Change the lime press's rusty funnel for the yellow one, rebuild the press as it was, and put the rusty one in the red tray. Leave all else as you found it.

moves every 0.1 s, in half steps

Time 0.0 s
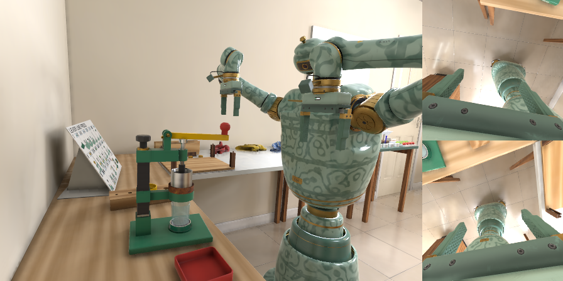C509 R517512486501600501465500594110e518465558 L569524397499600500466500594110e630475358

hold
R503500499
R507502497498500496500
R515506490493500491500 L502498501
R524510484489500484500e491518507 L502498501
R534512478485500477500e490522506
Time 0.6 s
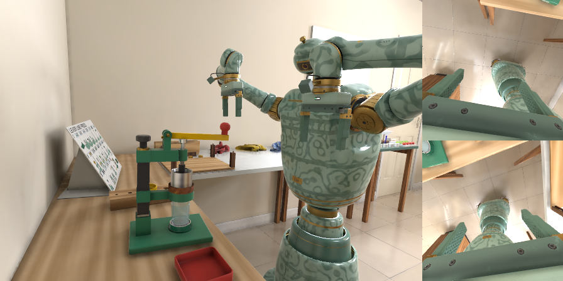C509 R520513484507600496465506594110e517468558 L569524397499600500466500594110e630475358

R545510471482502471500e485532505
R554508467478504463500e483542506
R562502462474508457500e480552509
R570492460472512449500e481558512
R574476458471516439500e482566515
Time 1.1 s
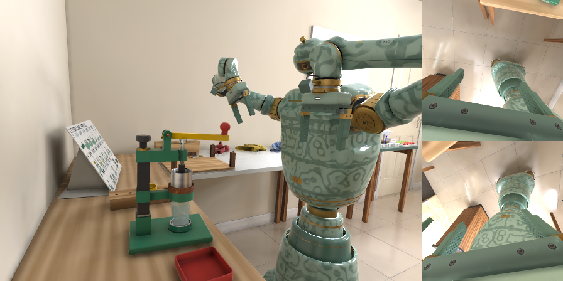C509 R535514475540588475479536591110e512479560 L569524397499600500466500594110e630475358

R571458458469520431500e484574519
R563440461470526422500e489576519
R548422466475530413500e493582524
R528406472479532406500e498586527
R499396478484536398500e504590533
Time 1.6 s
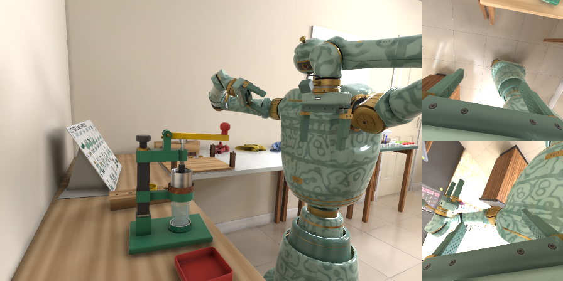C509 R549497465576534444535551578110e510499565 L569524397499600500466500594110e630475358

R466394487491538390500e512588535
R432400497495536383500
R399418505500536379500
R372444515505534373500
R353476524509528371500
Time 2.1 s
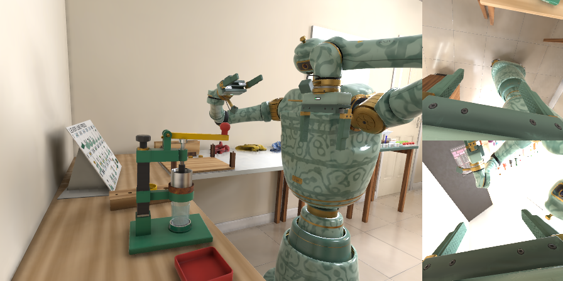C509 R529474464546462420581482555110e515520575 L569524397499600500466500594110e630475358

R347514530511524372500
R349550536515522372500
R362584541516518375500
R380614545518516376500
R406638549519512378500
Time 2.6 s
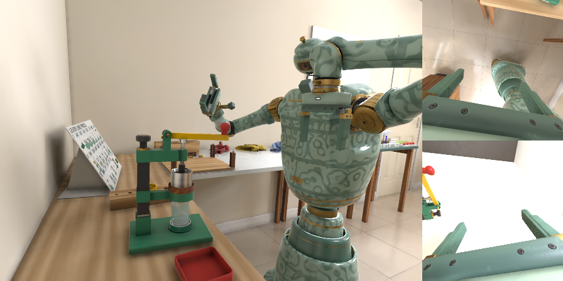C509 R491490474478462410519408535110e528535587 L569524397499600500466500594110e630475358

R436650548518510383500e555536540
R467652548519508390500e554534534
R498650547519506397500e551522535
R519640546518504406500e547510535
R539626544518502415500e542504532
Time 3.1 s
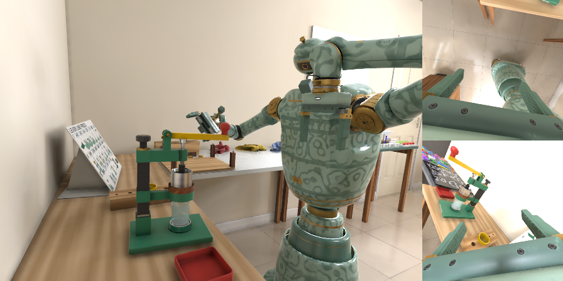C509 R485530487458513410433429521110e542541598 L569524397499600500466500594110e630475358

R552612542519502421500e538500530
R560594540518500430500e532498524
R562578537517498440500e529494522
R560562533516498449500e522492518
R554548527514498457500e517492515
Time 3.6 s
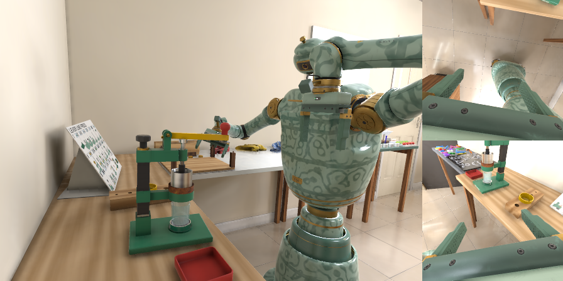C509 R500554498477548415403479514110e551540604 L569524397499600500466500594110e630475358

R547536523511498465500e514494511
R538524518509498473500e511496509
R527516514506498482500e506496506
R515510506503498490500e502498504
hold
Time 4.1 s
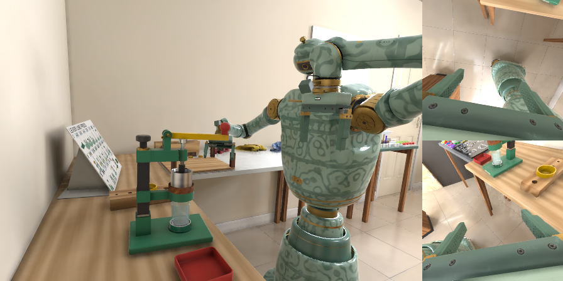C509 R509560502490557419401500512110e553539607 L569524397499600500466500594110e630475358

hold
hold
R502492501e497482505 L502494501
R502476501e491450511 L502478501e501490498
R502460501e490428513 L503460502499500502500e501480498
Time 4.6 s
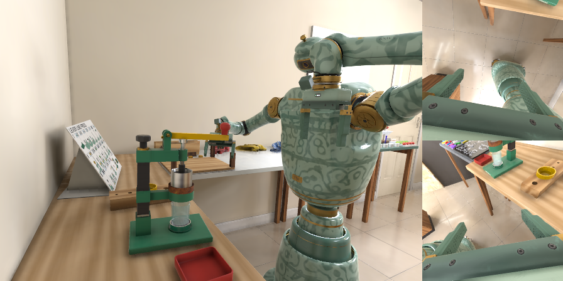C509 R509557502490557419401500512110e552534608 L569521397499600500466500594110e630474358

R502448501499500502500e492422509 L504450500e500470500
R502448501e496432507 L503448499e501464503
R500454500e499444502 L500454500e499466502
R500460500e500452500 L498460499e499466502
R500464500e501454498 L498464499e497468501
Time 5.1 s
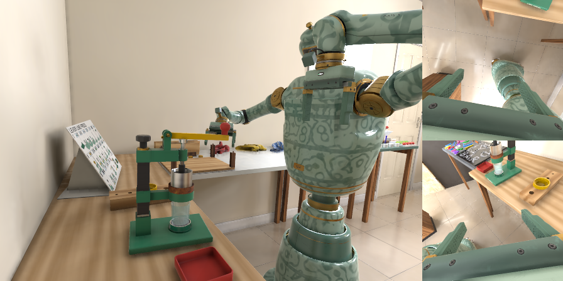C509 R509544502490557418401499512110e551517609 L569508397499600500466500594110e630465359

R499478502501500498500e502462497 L500476500e496476500
Re499482497 L500494500501500498500e497492498
hold
L498500499
R500496500
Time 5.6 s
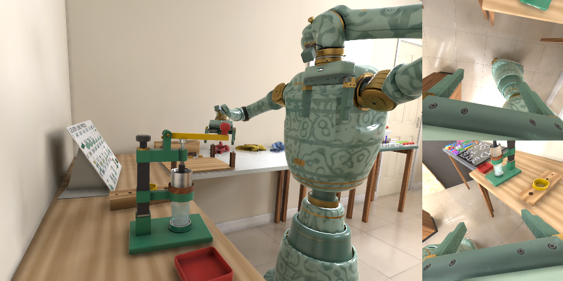C509 R509543502491558419401500512110e551512609 L569507397500600500466500594110e630462358

hold
B501501500
B503505499
B507511497
B512518496
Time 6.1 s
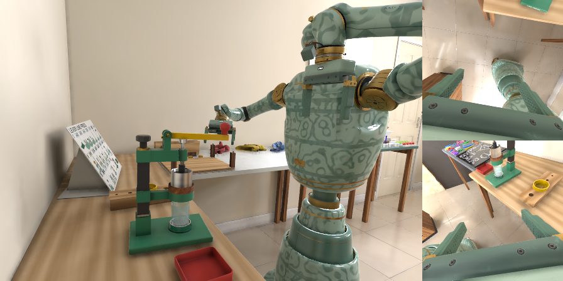C509 R508543499490557419401500512110e551512607 L568506394500600500466500594110e629462356

B516524495
B519530493
B522535491
B525539491
B527542491
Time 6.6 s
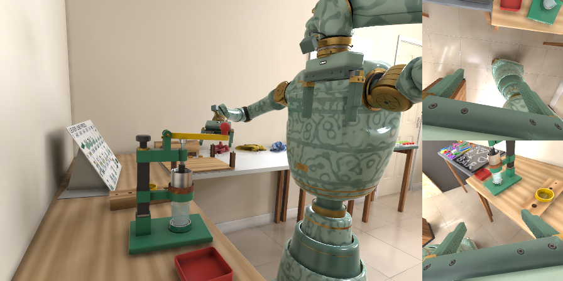C509 R504542482488557419401500515110e550512590 L560506375500600500469500595110e620462337

B529545490
L500500500 B530547489
B531548489
B531548489
B530546489
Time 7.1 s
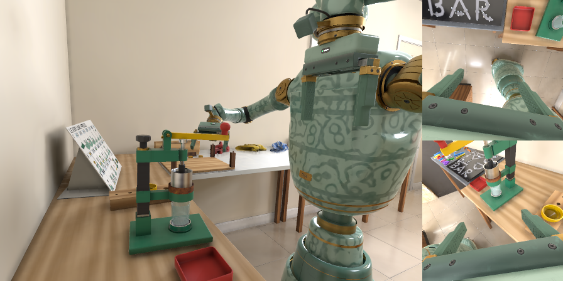C509 R496543457485558420402500519110e547512564 L548507348500600500473500596110e607462308

B529544489
B527542490
B525539491
B522535492
B519529493
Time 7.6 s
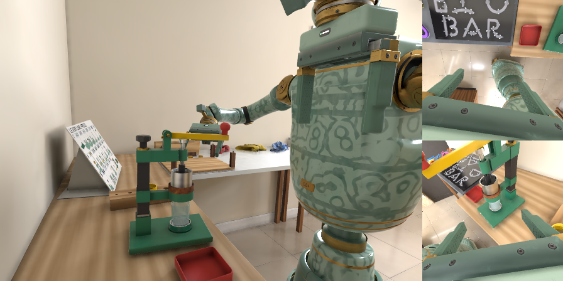C509 R489543437482558420403500522110e543512541 L537507326500600500476500597110e595462284

B515524495
B511518496
B507511497
B503505499
hold
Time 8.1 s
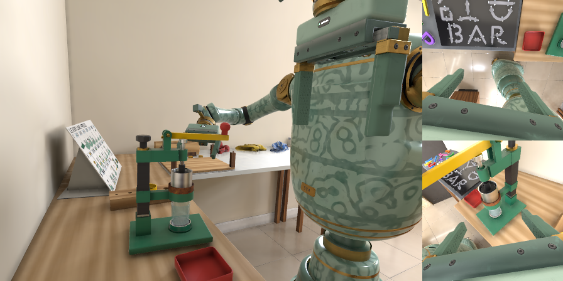C509 R487543431481558420403500523110e542512533 L534507320500600500477500597110e590462275

hold
hold
hold
hold
hold
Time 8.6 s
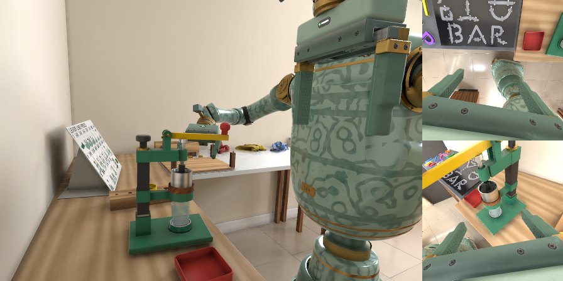C509 R487543431481557420403500523110e542512533 L534507320500600500477500597110e590462275

R495510481500500500474 L478498534500498500460
R491522461 L457498568500498500460
R485528454500502500500 L443498584500498500460
R488526458 L444496587500498500466
R495514472 L446496588
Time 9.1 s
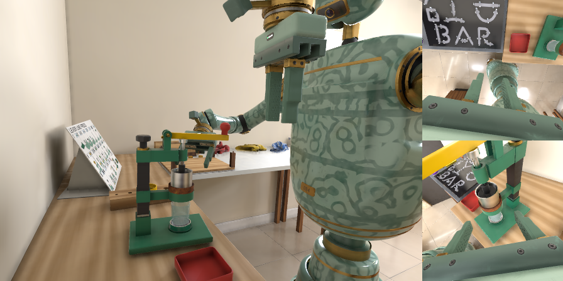C509 R485548421481558421403500524084e537522525 L522506338501600499475501597036e573453283

R500504491 L446496588501498503500
L443498589501496503500
L443498589
L443496589502498501500
L444496587502496501500
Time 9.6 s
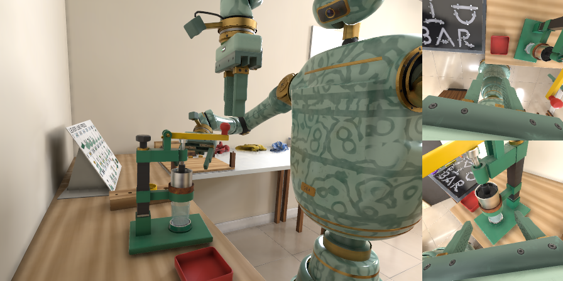C509 R485549421480558421403500524084e537523524 L507505362501600500473501596036e552447302

L444496587
L444496587
L443496589501498503500
L443498589501496503500
L446498588
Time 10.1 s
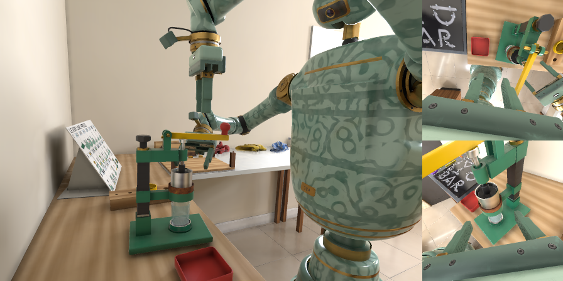C509 R485549421480558421403500524084e537523524 L492505385501600500471501596036e538447326

L444496587501498503500
L444494587501498503500e466530601
L449496580e469544596
L469498550501498503500e481534557
Le493516516
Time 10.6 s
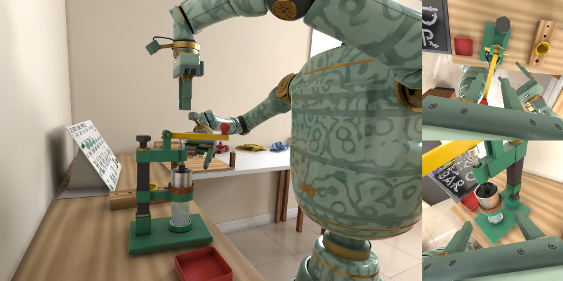C509 R485549421480558421403500524084e537523524 L481504403500600500469500595036e530454349

hold
L501498498500500500500
hold
hold
R496506474 L499526497e489526491
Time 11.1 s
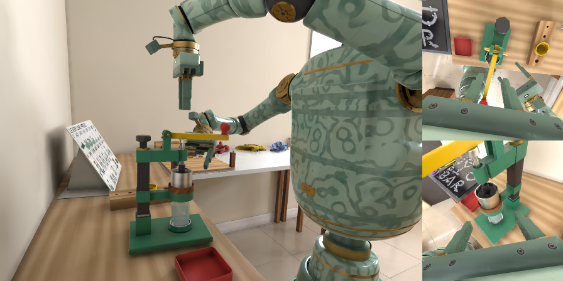C509 R485549421480558421403500524084e537523524 L481505403500600500469500595036e529455350

R491514446 L495554496e485542485
R486518428 L493570495e483544488
R484516427 L496568498500502500500e488540488
R487510435 L502562501
R489506445 L502556501
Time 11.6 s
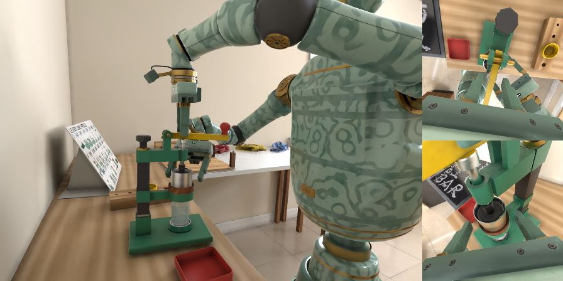C509 R481553403481558421403500524084e529534509 L480522402500600500470500595036e526466347

R490500458 L500540500
R495500472 L503528499
R498498486 L503516499
hold
hold
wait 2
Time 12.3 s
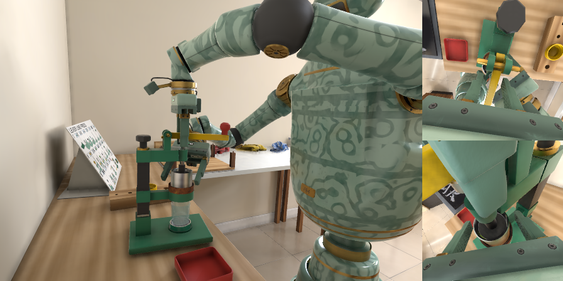C509 R480553398480558421403500524084e525536503 L480528402500600500470500595036e525470346

hold
L502496501
hold
hold
hold
R500500500498500499460 L501500498500500500464
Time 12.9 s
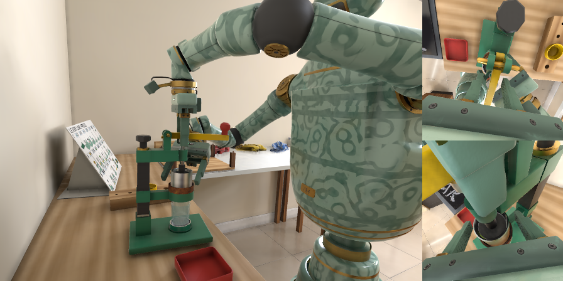C509 R480553398481558421403500524084e525536503 L480527402500600500470500595033e525469346

R500500500498500499460
R502500501500500500460
R502500501500500500490
R502500501500500500490
R502500501500500500490
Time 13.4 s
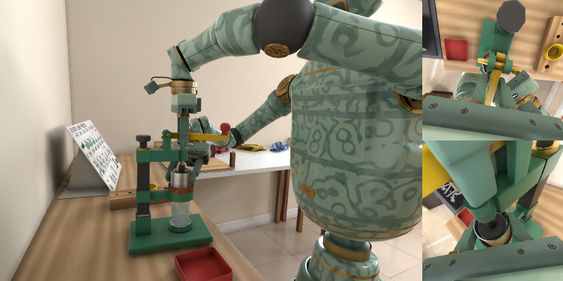C509 R480553398481557420403500524056e526536503 L480528402500600500470500595021e525469346

L502498501
L502492501
L502484501
L500478500
L500478500
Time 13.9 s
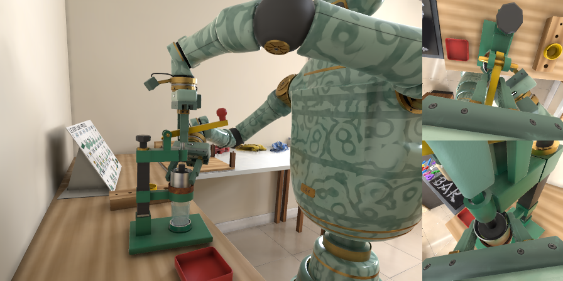C509 R480553398481557420403500524056e526536503 L480525402500600500470500595021e525468346

hold
hold
L503494499
hold
hold
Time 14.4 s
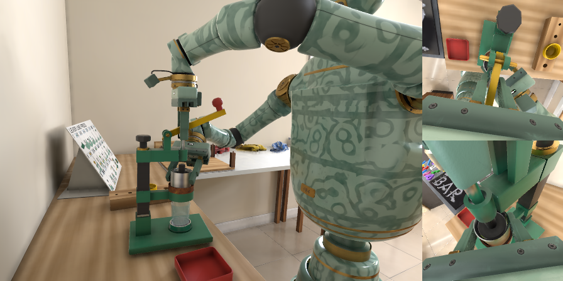C509 R480553398481557420403500524056e526536503 L480524402500600500470500595021e525467346

hold
R502496501492500503500
R501494503483500503500
R501492503479500504500
R501492503479500504500
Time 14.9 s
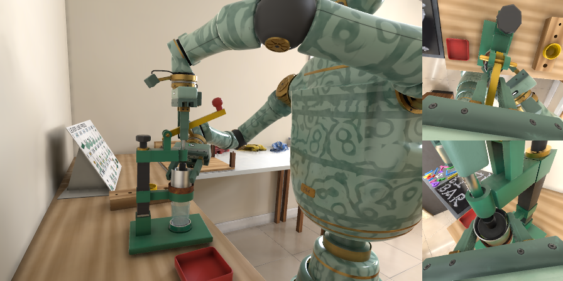C509 R480552398480547414403501524056e529538505 L480524402500600500470500595021e525467346

R503490503473500506500 L500498500
R504488506468500508500
R503486508471500507500
R501486507478500506500
R500484504
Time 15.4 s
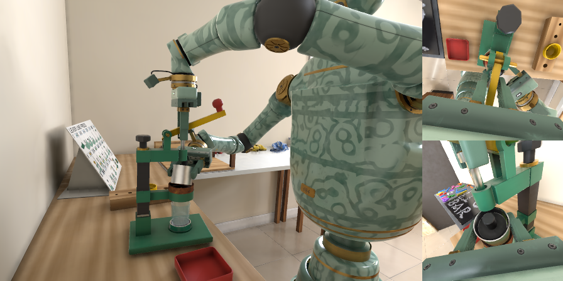C509 R480549400478526406403501523056e537542508 L480524402500600500470500595021e525467346

R502484501502502501500
R500486500507502499500
R501492503507500499500
R503496508
R505498513
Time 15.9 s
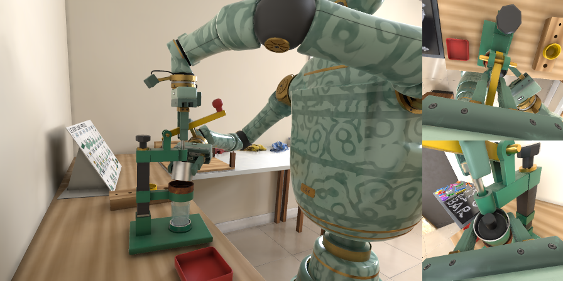C509 R480547401478530407403501524056e536540509 L480524402500600500470500595021e525467346

R509500528
R513504545
R515510566
R515520579503498499500e547470551
R504548574512498497500
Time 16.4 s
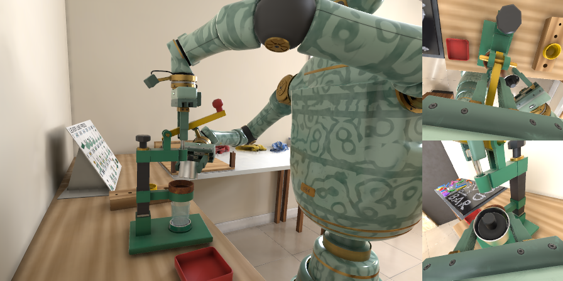C509 R483551417478532408403501523056e543534520 L480524402500600500470500595021e525467346

R487578560519498495500
R473598547525498493500
R468600538527496494500
R470596533524498495500
R475588526521500496500
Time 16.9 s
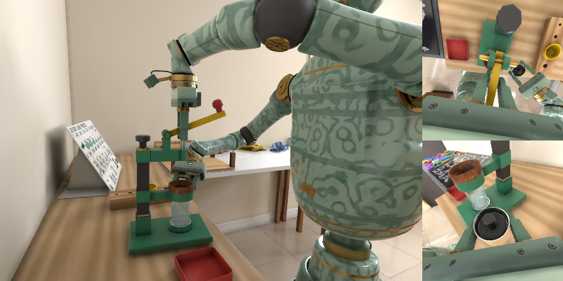C509 R477576428483551416402501521056e543535519 L480524402500600500470500595021e525467346

R486572516514500498500
R495552507
R499534502
R502518501
R502508501
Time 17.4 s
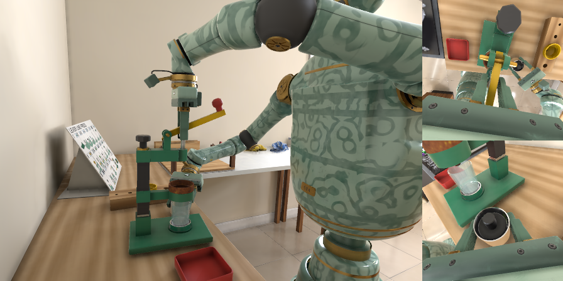C509 R475586429483555418402501521056e542539514 L480524402500600500470500595021e525467346

hold
hold
R502508501500500500527
hold
hold
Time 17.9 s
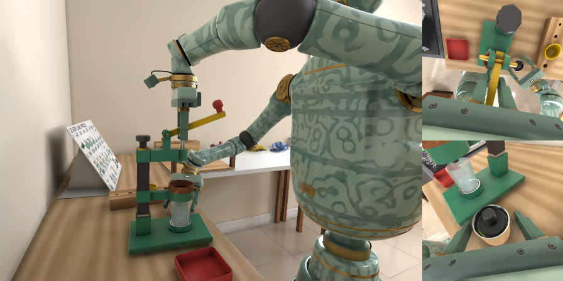C509 R475588429483555418402501521083e542539514 L480524402500600500470500595021e525467346

hold
R503478499
R503446497
R507420488504500500500
R517410471507502499500
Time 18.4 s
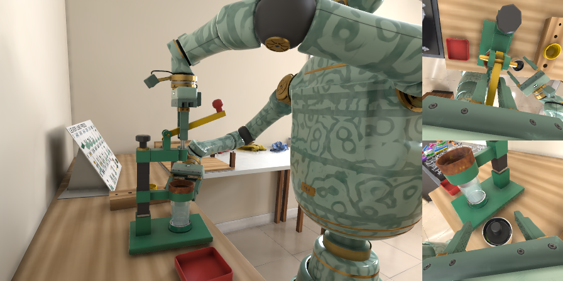C509 R476575427483557419402501521083e541535518 L480524402500600500470500595021e525467346

R527410453509502500500
R531412444510502498500
R527424438510502498500
R520442430508504497500
R506466426505502498500
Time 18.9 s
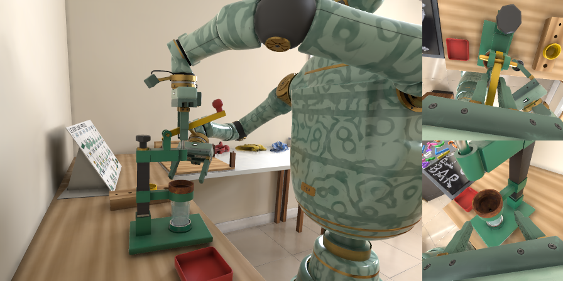C509 R482556411482564425403500524083e531529515 L480524402500600500470500595021e525467346

R492492429
R489508441
R492508455
R494504473
hold
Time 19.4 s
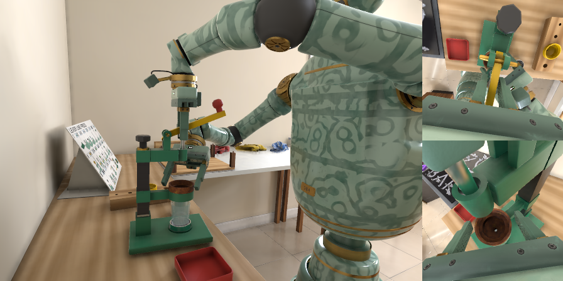C509 R480557399482564425403500524083e524534503 L480524402500600500470500595021e525467346

hold
hold
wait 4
R503498499500500500493
hold
R502498501500500500493
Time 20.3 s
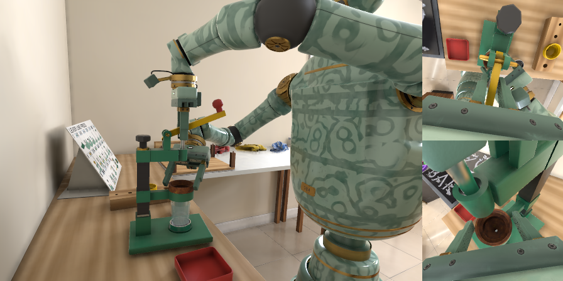C509 R480557399482564425403500524076e524534503 L480524402500600500470500595021e525467346

hold
R500500500500500500493
hold
R501500498500500500493
hold
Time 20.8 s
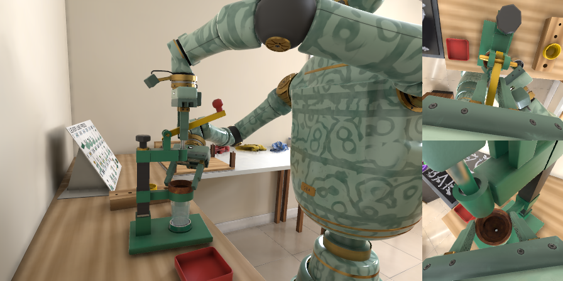C509 R480557399482564425403500524067e524534503 L480524402500600500470500595021e525467346

hold
R502500501500500500504
R502492501
R502480501
R504466506
R506460516
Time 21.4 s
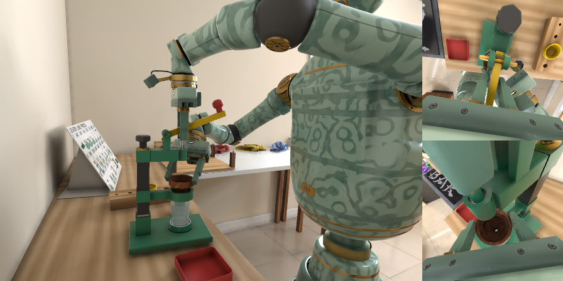C509 R480553400482564425403500524067e523533504 L480524402500600500470500595021e525467346

R510460533
R514466552e517476547
R514480572502500501500
R512496591505502498500
R498510600511504494500
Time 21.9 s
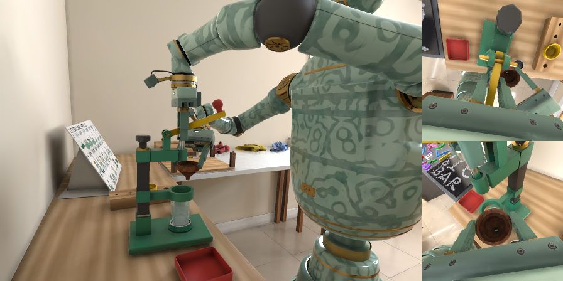C509 R483548418481566427403501525067e529524517 L480524402500600500470500595021e525467346

R473526600519506491500
R454538594526510490500
R444542591530512487500
R443540590532512488500
R443540590532512488500
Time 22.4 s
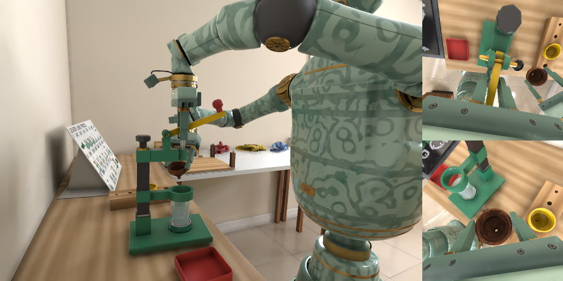C509 R470558443484584448406503534067e530515524 L480524402500600500470500595021e525467346

R443540590532512488500
R443540590532514486500
R445540589532514488500
R445538589532512488500
R444540591532512488500
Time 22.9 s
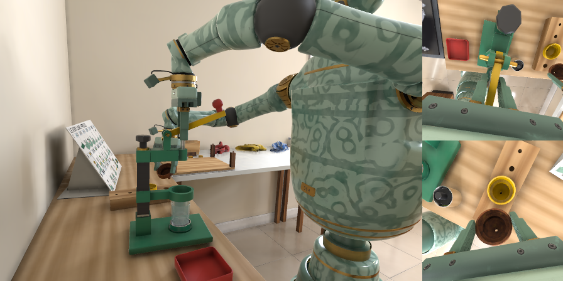C509 R455569467491596475411504545067e523514519 L480524402500600500470500595021e525467346

R445538589533512489500
R447540586531512490500
R453542577528510491500
R466546557521508492500
R483550529512504497500
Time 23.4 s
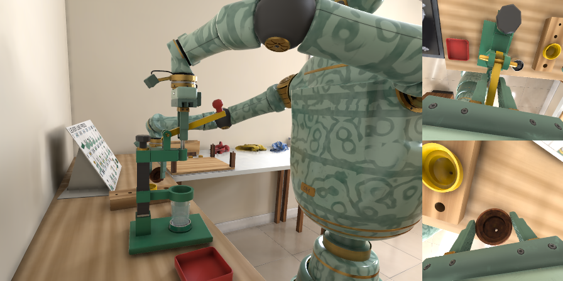C509 R443581487500600497415502553067e513515507 L480524402500600500470500595021e525467346

R494544508
R500530500
R501514498
R501506498
hold
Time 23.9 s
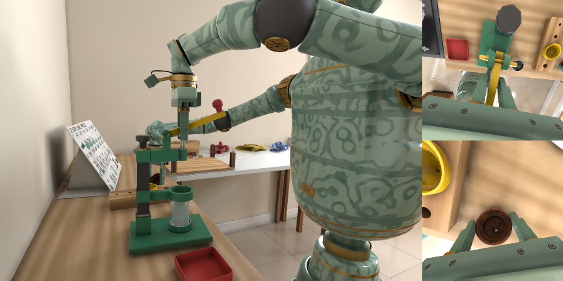C509 R443586487500600499415500553067e512518503 L480524402500600500470500595021e525467346

hold
R502500501500500500517
hold
hold
hold
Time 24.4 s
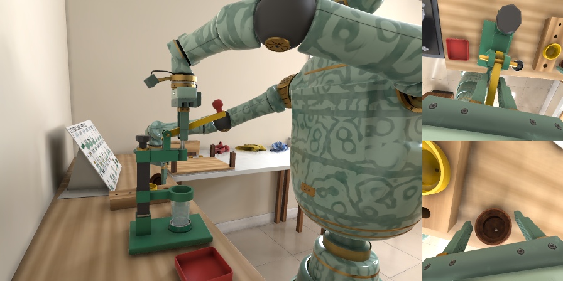C509 R443587487500600499415500553084e512518503 L480524402500600500470500595021e525467346

R501478498499500502500
R502446496497500503500
R505434489489498506500
R507448479477494512500
R510470472469492517500
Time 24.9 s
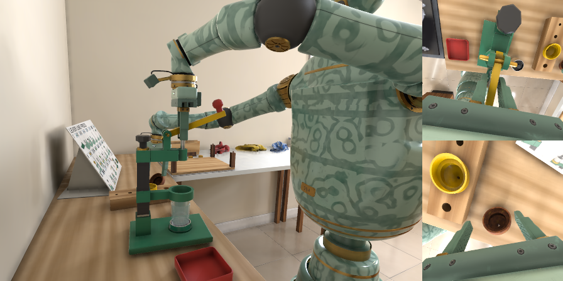C509 R443575484493599487414501551084e516515510 L480524402500600500470500595021e525467346

R511482470466492518500
R509488469466492518500
R509490469464492517500
R511490470464492517500
R511492470466492518500
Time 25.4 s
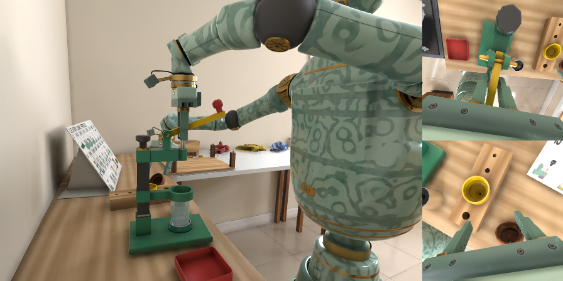C509 R446572475480587456410502544084e525517519 L480524402500600500470500595021e525467346

R510492472466492518500
R511492470466492518500
R511492470466492518500
R512492473469492517500
R509494480477494512500
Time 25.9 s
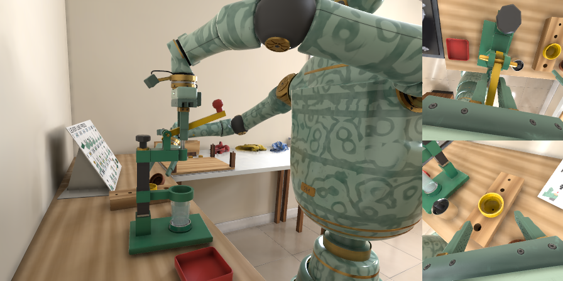C509 R449571468472567431407500538084e533523522 L480524402500600500470500595021e525467346

R505496489489498506500
hold
hold
hold
hold
